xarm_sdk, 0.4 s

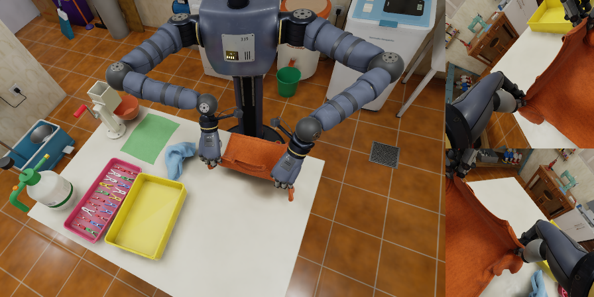R 517 -40 1048, -6 2 -100, 100 7 -6, 0, tips 14 40 124, 22 50 126, 4 50 126, -13 47 122, -28 49 109. L 574 183 1049, -7 2 -100, -84 54 6, 0, tips 15 -39 125, 21 -52 126, 4 -50 125, -13 -47 122, -28 -49 109. Base. Camera 968 147 1879, -51 -18 -84, -15 98 -12
right.set_servo_cartesian([517.2, -40.1, 1048.0, -176.5, -1.2, 94.1])
right.set_gripper_position(0)
right.move_thumb(14.3, 39.9, 124.3)
right.move_index(21.7, 50.1, 125.6)
right.move_middle(3.8, 49.7, 125.8)
right.move_ring(-12.6, 47.1, 122.0)
right.move_little(-27.8, 49.4, 109.0)
left.set_servo_cartesian([573.7, 182.7, 1048.7, 176.4, -1.3, -122.4])
left.set_gripper_position(0)
left.move_thumb(14.6, -38.7, 125.5)
left.move_index(21.3, -51.6, 126.0)
left.move_middle(4.2, -50.0, 125.2)
left.move_ring(-12.6, -46.8, 121.8)
left.move_little(-28.0, -49.1, 109.1)
base.move(0.0, 0.0, 0.0)

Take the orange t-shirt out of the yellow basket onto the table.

right.set_servo_cartesian([533.4, -45.9, 1033.8, -175.4, -1.6, 94.5])
right.set_gripper_position(3)
right.move_thumb(19.2, 74.6, 106.3)
right.move_index(18.6, 28.1, 114.2)
right.move_middle(4.6, 39.8, 120.1)
right.move_ring(-12.6, 47.9, 122.0)
right.move_little(-27.7, 49.6, 109.0)
left.set_servo_cartesian([588.1, 178.1, 1033.9, 175.3, -1.6, -121.5])
left.move_thumb(19.9, -78.3, 104.6)
left.move_index(18.9, -29.7, 116.0)
left.move_middle(5.2, -40.2, 120.4)
left.move_ring(-12.6, -47.5, 121.8)
left.move_little(-27.7, -49.4, 109.1)
